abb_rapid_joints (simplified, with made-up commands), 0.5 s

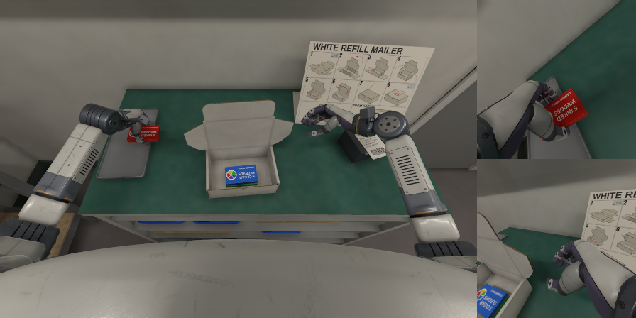R joints 10 36 -5 96 80 -57 4, 546 -227 952, -3 71 -70, 98 14 10, 34, tips 15 23 125, 21 71 125, 4 71 125, -13 72 122, -27 74 109. L joints 18 39 -18 91 30 -61 18, 589 353 868, 1 1 -100, -100 -2 -1, 60, tips 15 -7 124, 21 -82 126, 4 -82 126, -13 -82 121, -28 -78 109. Torso joints 790. Base. Head 0 60. Camera 117 0 1485, 50 0 -87, 0 -100 0
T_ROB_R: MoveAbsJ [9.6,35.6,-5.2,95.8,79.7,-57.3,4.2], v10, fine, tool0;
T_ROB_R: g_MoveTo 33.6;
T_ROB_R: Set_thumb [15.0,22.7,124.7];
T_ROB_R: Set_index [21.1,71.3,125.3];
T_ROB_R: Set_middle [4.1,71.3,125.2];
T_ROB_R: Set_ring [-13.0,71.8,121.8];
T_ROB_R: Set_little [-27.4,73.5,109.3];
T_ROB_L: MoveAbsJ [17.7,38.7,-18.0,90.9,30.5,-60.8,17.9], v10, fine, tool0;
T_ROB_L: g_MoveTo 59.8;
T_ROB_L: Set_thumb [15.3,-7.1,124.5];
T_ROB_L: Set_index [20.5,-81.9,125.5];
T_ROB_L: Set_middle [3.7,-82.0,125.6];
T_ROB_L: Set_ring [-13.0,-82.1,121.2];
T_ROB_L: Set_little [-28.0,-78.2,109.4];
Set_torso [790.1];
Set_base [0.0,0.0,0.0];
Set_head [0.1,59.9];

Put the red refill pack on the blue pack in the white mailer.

T_ROB_R: MoveAbsJ [9.7,35.6,-5.2,95.8,79.7,-57.3,4.2], v10, fine, tool0;
T_ROB_R: g_MoveTo 33.4;
T_ROB_R: Set_thumb [15.1,22.8,124.7];
T_ROB_R: Set_index [20.7,71.7,125.5];
T_ROB_R: Set_ring [-13.0,72.0,121.8];
T_ROB_R: Set_little [-27.5,73.7,109.3];
T_ROB_L: MoveAbsJ [3.7,39.1,-17.9,116.2,18.7,-71.8,34.3], v300, fine, tool0;
T_ROB_L: g_MoveTo 44.9;
T_ROB_L: Set_thumb [14.9,-30.3,122.4];
T_ROB_L: Set_index [20.7,-70.1,124.4];
T_ROB_L: Set_middle [3.9,-74.7,124.8];
T_ROB_L: Set_ring [-12.4,-79.2,121.1];
T_ROB_L: Set_little [-28.0,-78.6,109.4];
Set_base [0.0,-0.1,0.0];
